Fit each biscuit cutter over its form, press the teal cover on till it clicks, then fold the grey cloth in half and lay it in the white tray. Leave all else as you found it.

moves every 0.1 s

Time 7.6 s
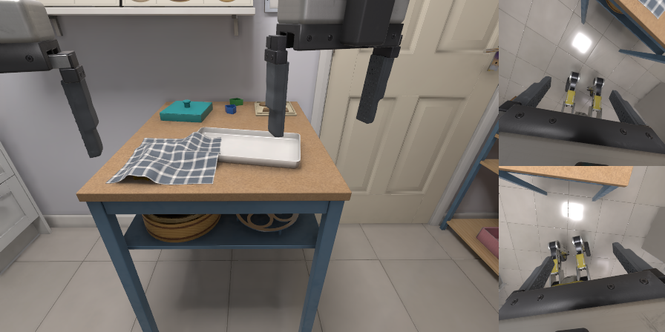C531 R521530319500600500594500534110e587490294 L446533303500600500594500534110e401491248 E480531

hold
B500500497
B500500490
B500500480
B500500470
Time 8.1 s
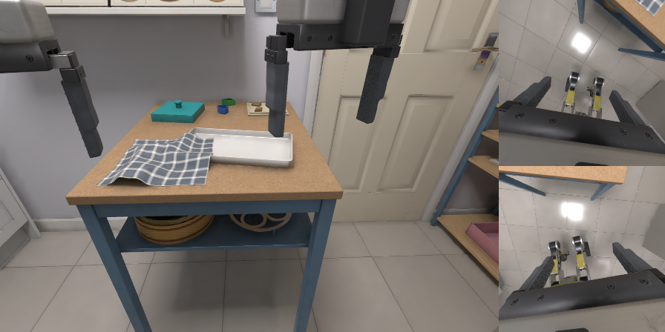C531 R521530319500600500594500534110e586490295 L446533303500600500594500534110e401491247 E480531

R501500500 B500500461
L501500500 B500500452
B500500444
L501500501 B500500437
B500500431
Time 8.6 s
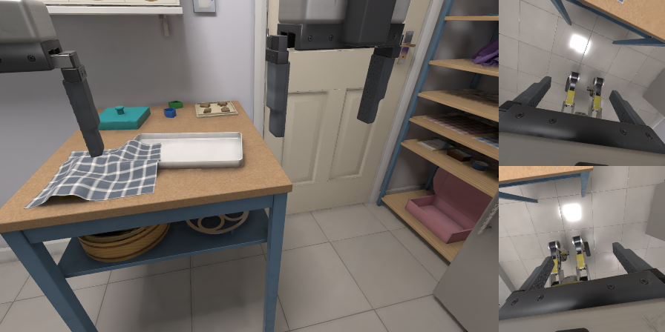C531 R522530319500600500594500534110e585490296 L446533303500600500594500534110e401491245 E480531

R501500500 B500500426
B500500422
B500500420
B500500419
B500500419
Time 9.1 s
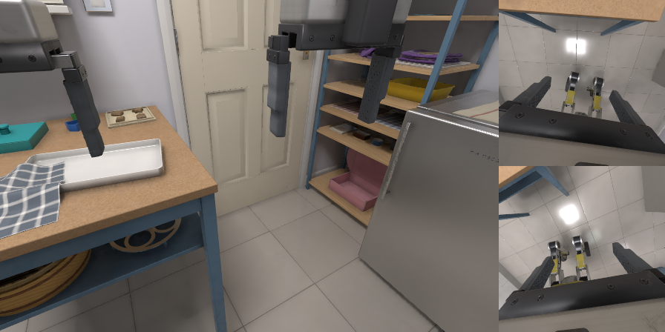C531 R522530319500600500594500534110e585490296 L446533303500600500594500534110e401491245 E480531

B500500420
B500500423
B500500427
B500500432
B500500438
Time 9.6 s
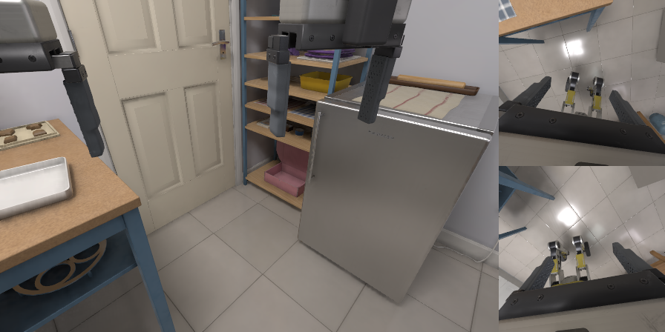C531 R522530319500600500594500534110e586490296 L446533303500600500594500534110e401491246 E480531

B500500445
R499500500 B500500453
B500500462
B500500472
L499500499 B500500482
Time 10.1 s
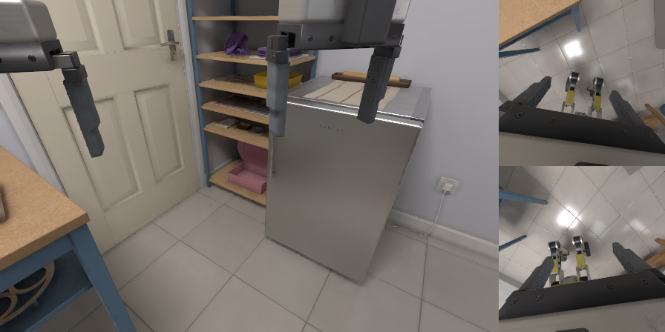C531 R522530319500600500594500534110e587490294 L446533303500600500594500534110e402491247 E480531

R499500500 B500500491
B503500495
B510500492
B519500485
B528499477
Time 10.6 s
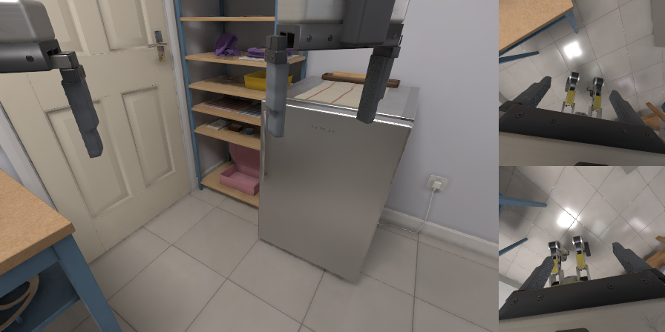C531 R521530319500600500594500534110e587490293 L446533303500600500594500534110e402491246 E480531

B537499470
B544499463
B551498458
R501500500 B556497453
L501500501 B561497449
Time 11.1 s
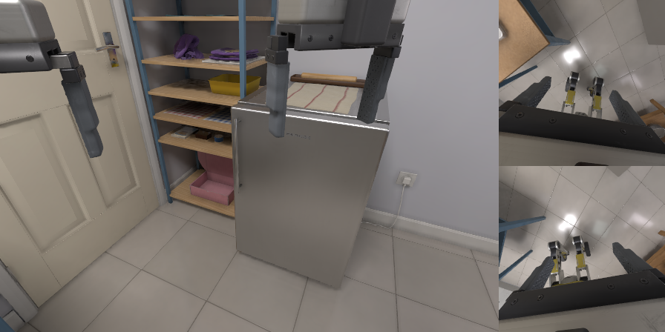C531 R522530319500600500594500534110e587490292 L446533303500600500594500534110e402491243 E480531

B565497445
B568497443
B570496442
B571496441
B571496441
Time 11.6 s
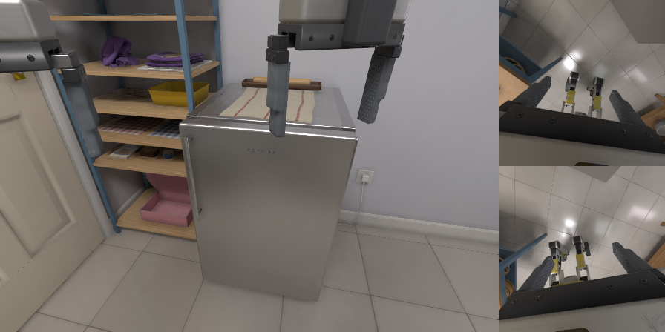C531 R522530319500600500594500534110e587490292 L446533303500600500594500534110e402491242 E480531

B569496442
B567496444
B563497447
B558498451
B553498456
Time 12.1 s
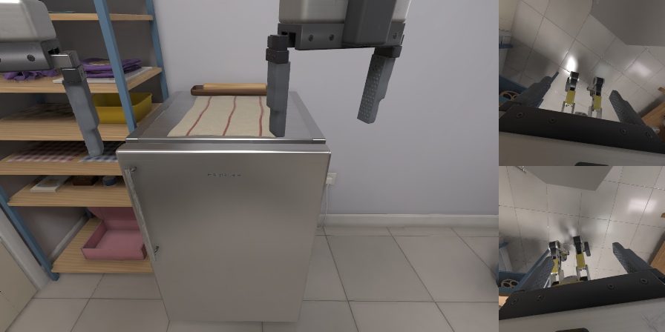C531 R522530319500600500594500534110e587490292 L446533303500600500594500534110e402491243 E480531

B547498461
R500500500 L500500500 B540499467
B532499473
B524499480
B515500487
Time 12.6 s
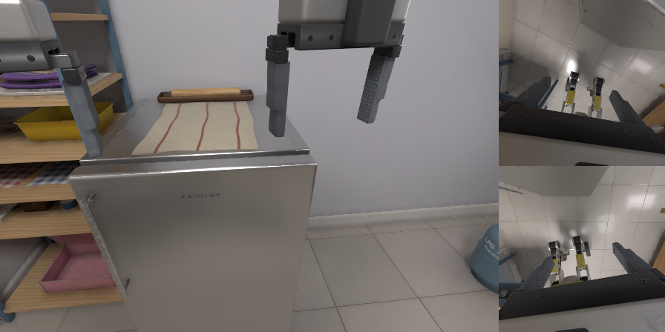C531 R522530319500600500594500534110e587490293 L446533303500600500594500534110e402491246 E480531

B506500495
R499499499 B502500502
B503500509
L499500500 B506500515
B510500522
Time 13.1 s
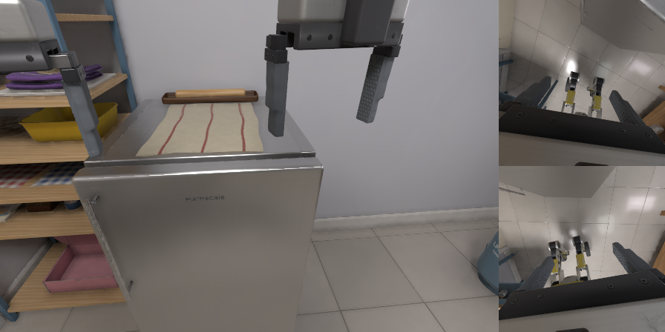C531 R521530319500600500594500534110e588490293 L446533303500600500594500534110e402491248 E480531

B513501528
B515501535
R499501500 B517501541
B520501547
R499500501 B522501552
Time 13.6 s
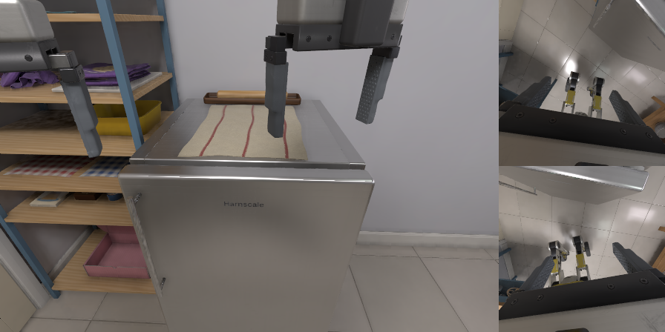C531 R521530319500600500594500534110e589490291 L446533303500600500594500534110e402491249 E480531

L499501500 B524501557
B526501562
B528502567
B529502571
B531502575
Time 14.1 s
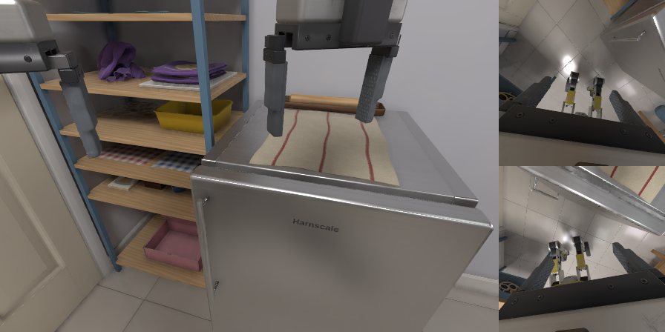C531 R521530319500600500594500534110e589490290 L446533303500600500594500534110e403491249 E480531

B532502578
B533502580
L499500499 B534503582
B535503584
R499500500 B536503585
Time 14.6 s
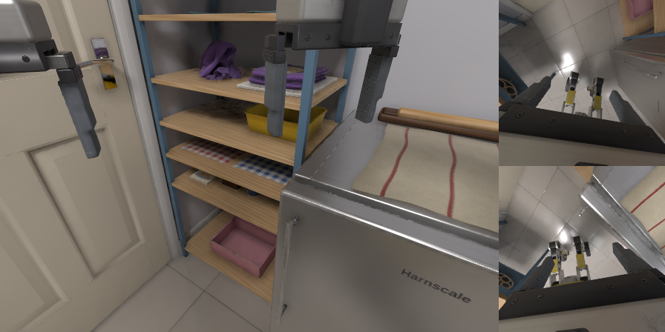C531 R521530319500600500594500534110e587490294 L446533303500600500594500534110e401491247 E480531

B536503586
B535503586
B535503585
B535502584
B534502583
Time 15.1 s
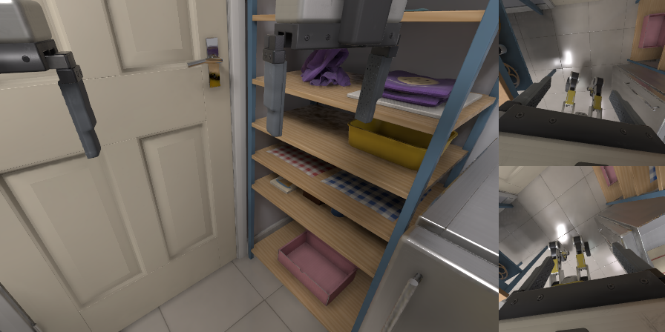C531 R521530319500600500594500534110e590490289 L446533303500600500594500534110e402491249 E480531

B533503581
B533503578
B532502575
B530502572
B528502568
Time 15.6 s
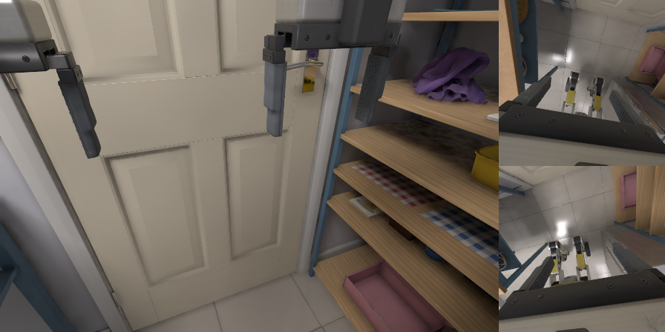C531 R521530319500600500594500534110e589490290 L446533303500600500594500534110e402491249 E480531

R500500499 B526501563
B524501559
B522501554
L500500500 B520501548
B517501542
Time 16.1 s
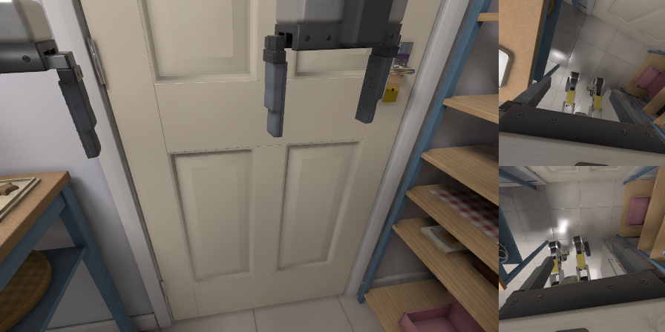C531 R521530319500600500594500534110e588490292 L446533303500600500594500534110e402491248 E480531

R501500500 B515501536
L501500500 B513500530
B510500524
R501500500 B507500517
L500499500 B504500510
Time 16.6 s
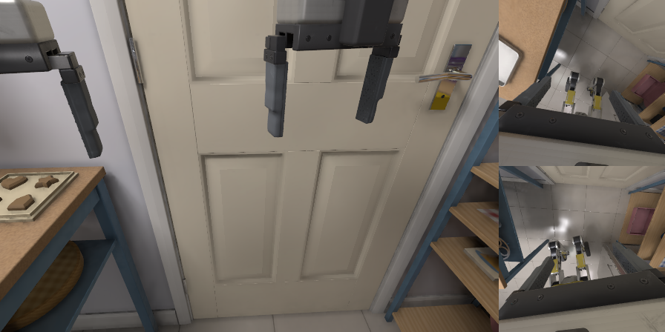C531 R521530319500600500594500534110e587490294 L446533303500600500594500534110e401491248 E480531

hold
R501500500
hold
hold
hold
B505500502
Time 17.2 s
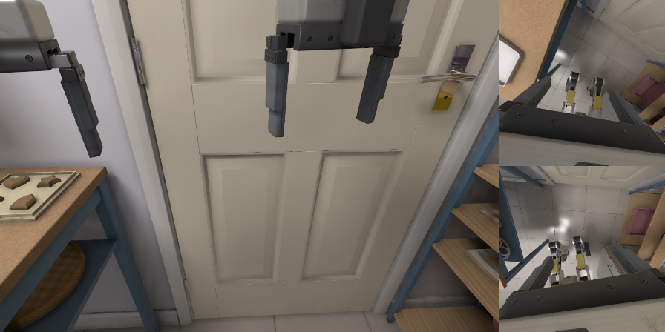C531 R521530319500600500594500534110e587490294 L446533303500600500594500534110e401491248 E480531

B518500509
B535500516
B546501521
B549501522
B542501519
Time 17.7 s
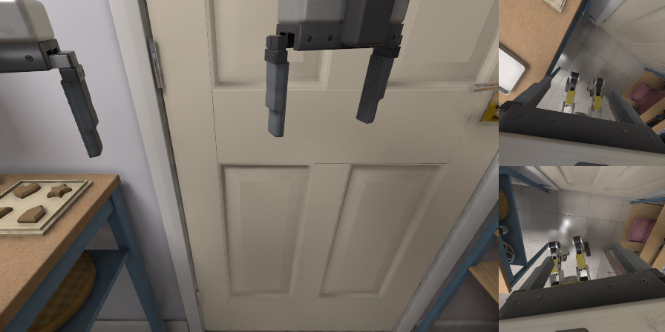C531 R521530319500600500594500534110e587490294 L446533303500600500594500534110e401491248 E480531

B527500513
B510500507
B500500513
B498500529
L499500500 B500500547
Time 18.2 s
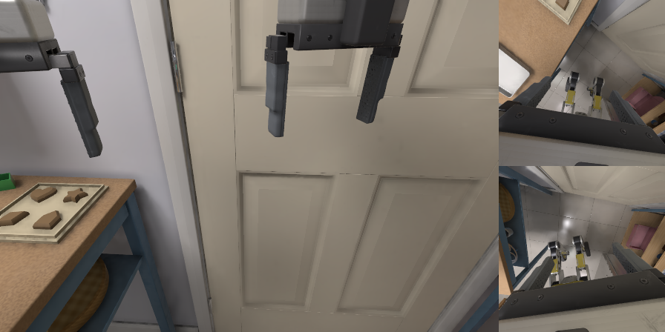C531 R521530319500600500594500534110e586490295 L446533303500600500594500534110e401491246 E480531

R498500501 B501500558
L499500499 B502500563
B502500561
B502500552
B501500537
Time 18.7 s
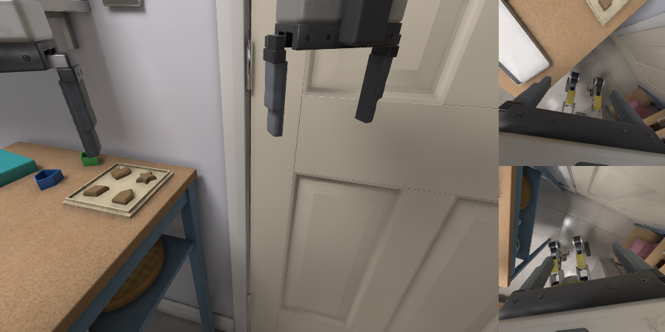C531 R521530319500600500594500534110e587490294 L446533303500600500594500534110e401491247 E480531

B500500519
R501500500 L501500501
R502500499
hold
R500500500 L500500500
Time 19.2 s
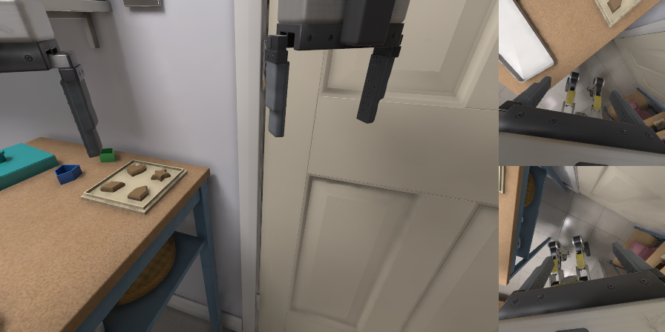C531 R521530319500600500594500534110e587490294 L446533303500600500594500534110e401491248 E480531

hold
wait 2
E512500
E537500
E571501
E603501
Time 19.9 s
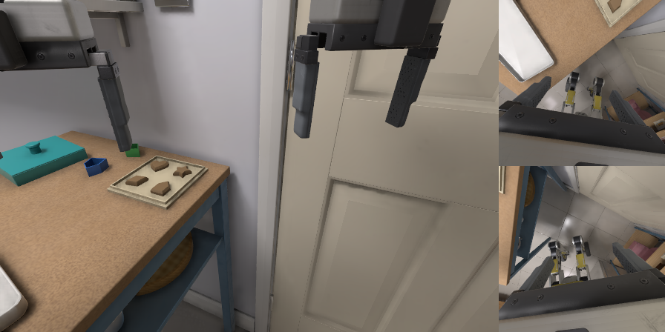C531 R532530316500600500598500522110e595490282 L456533309500600500598500522110e404491260 E487531

E624502
E629502
E616502
E587501
E551500
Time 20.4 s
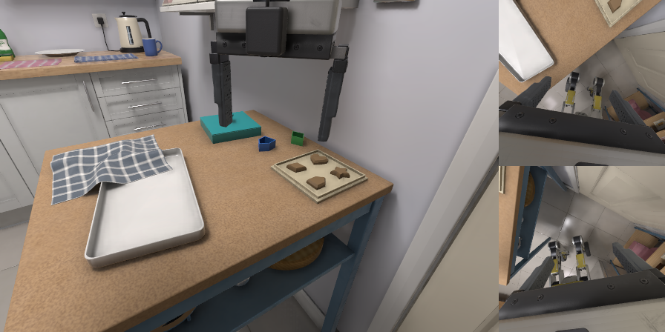C531 R574530284500600500594500465110e608490222 L507533320500600500594500465110e437491307 E521531

hold
hold
hold
hold
hold
hold
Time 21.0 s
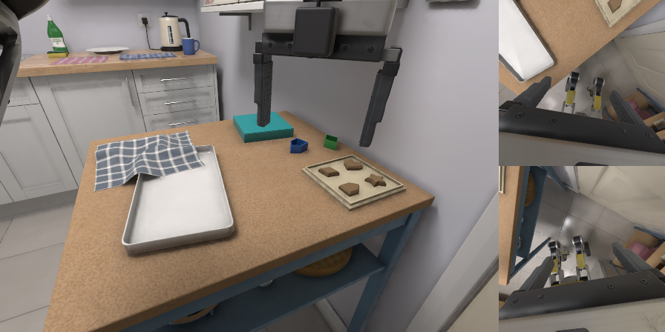C531 R581530274500600500588500453110e607490208 L518533319500600500588500453110e447491314 E528531

L496502504500499500460
L491505508499497500460
L483509515498495500460
L476512521497494500470
L470516528496492499500
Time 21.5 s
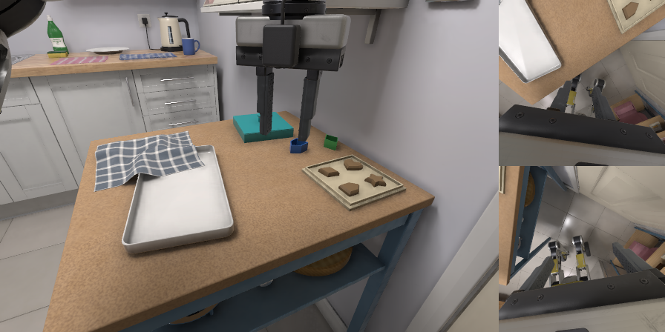C531 R581530274500600500588500453110e607490208 L510537326501600497592498460040e441495317 E528531

L466518531496490499500e471517505
L464518532495490500500e472516502
L464517532496490500500e475517502
L464518533496490501500e478518502
L464519533496490501500e481517502
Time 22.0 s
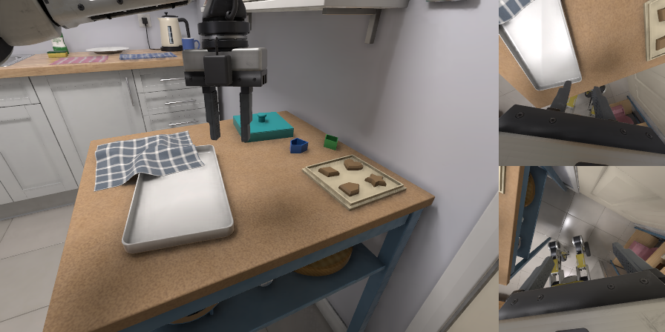C531 R581530274500600500588500453110e607490208 L490547344502599488598495479040e427504318 E528531

L464519532495490501500e484516501
L464518532495490501500e487514501
L464518533496490501500e490514502
L464518533496490501500e494512503
L464519532496491501500
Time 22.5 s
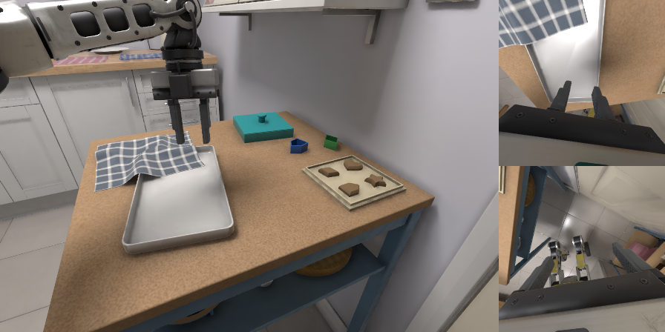C531 R581530274500600500588500453110e607490208 L473556360504598481600495496040e420512320 E528531

L464518532496491501500
L465518532496490502500
L466518532496490502500
L468518529496491502500
L472518525496493502500
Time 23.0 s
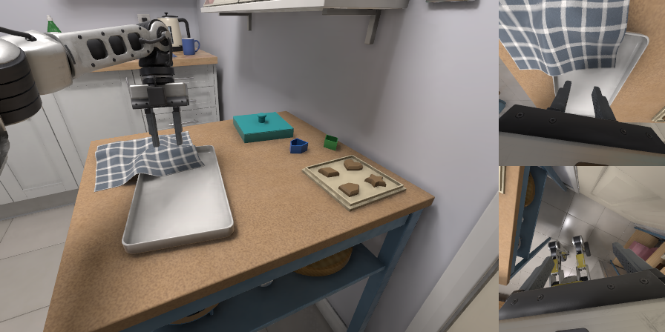C531 R581530274500600500588500453110e607490208 L453567378506596473599498515040e425519324 E528531

L480516517498495502500
L488514510499497501500
L495510505
L499506501500499500500
L501503500
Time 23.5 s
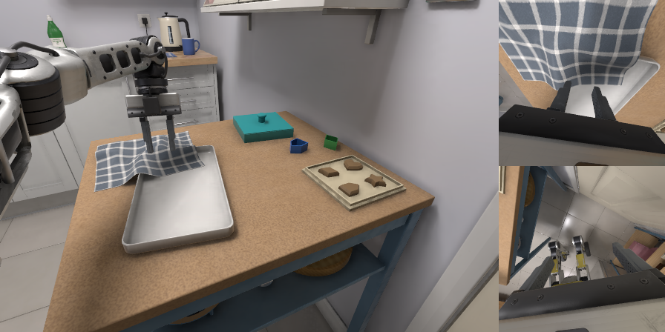C531 R581530274500600500588500453110e607490208 L448572381506595471598500519040e430523327 E528531

hold
hold
hold
L500502499
L500506499
L500511498
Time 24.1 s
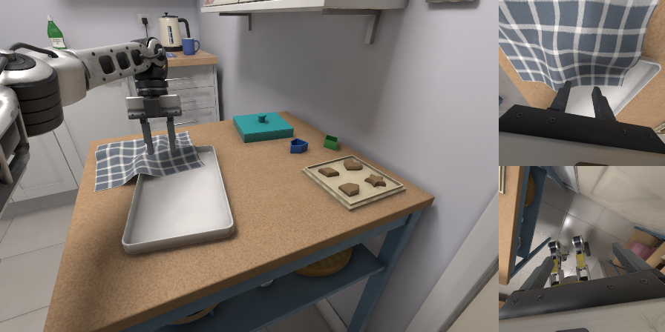C531 R581530274500600500588500453110e607490208 L448574381506595471598500520040e429524327 E528531

L501515497
L501517497
L500517497
L500514497
L501510498
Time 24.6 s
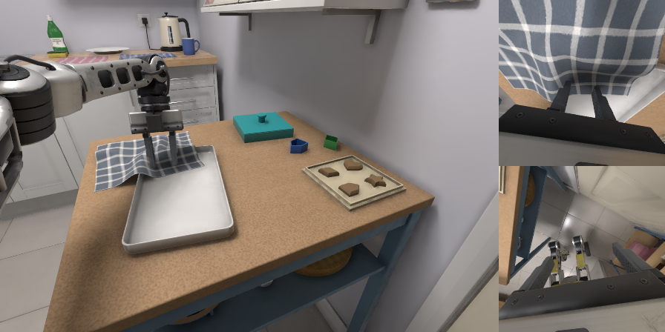C531 R581530274500600500588500453110e607490208 L448582380506595471598500520040e426526326 E528531

L501506498e499498499
L500504499
hold
hold
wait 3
L500504499500500500490
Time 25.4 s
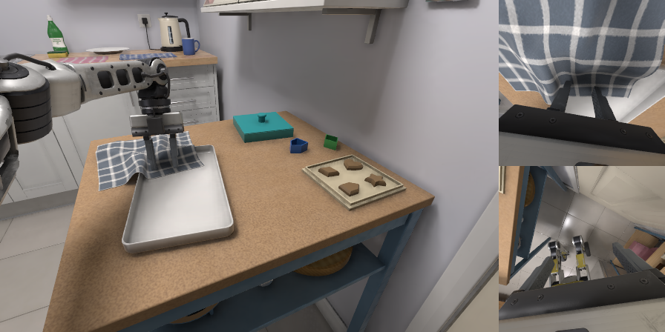C531 R581530274500600500588500453110e606490209 L448583379506596471598500520040e425526326 E528531

L500504498500500500490
L500504497500500500490
L500504497499500500490
L500504497499500500490
L500504497499500500490
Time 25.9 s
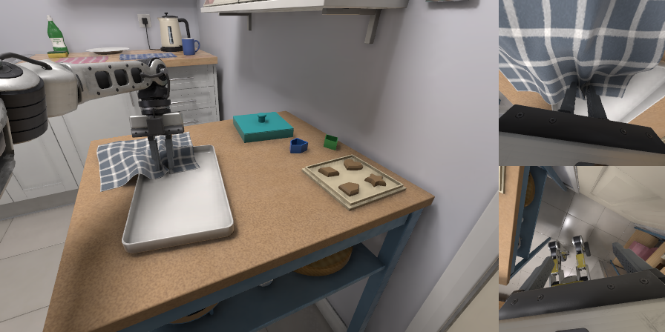C531 R581530274500600500588500453110e606490209 L449583378506596471598500520020e424525326 E528531

L500504496500500500490
L500504496500500500493
L500504497499500500495
L500504497
L500501496
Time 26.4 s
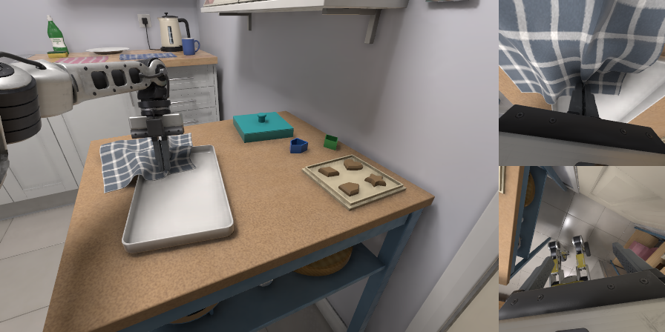C531 R581530274500600500588500453110e606490209 L449583377506596471598499520002e422525325 E528531

L500498495
L501492492
L502487488
L503487482
L504491477
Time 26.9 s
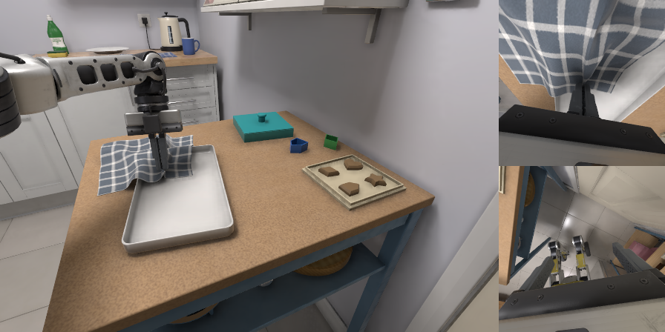C531 R581530274500600500588500453110e606490208 L450578371506595471598500520002e417523321 E528531

L505496473
L506499471
L507500470500500500500
L507499469
L506499469
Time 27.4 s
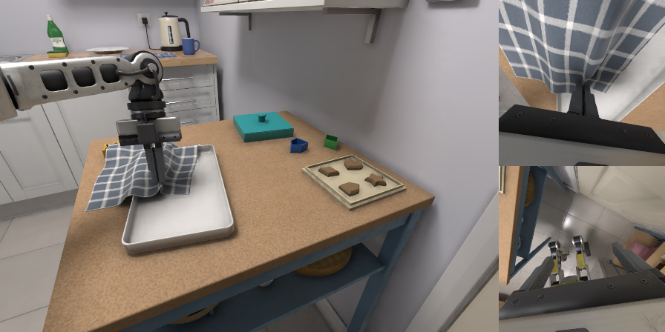C531 R581530274500600500588500453110e606490208 L453577356506596472598500520002e406524314 E528531

L506500469
L506500470
L506501470
L505503473
L504505477
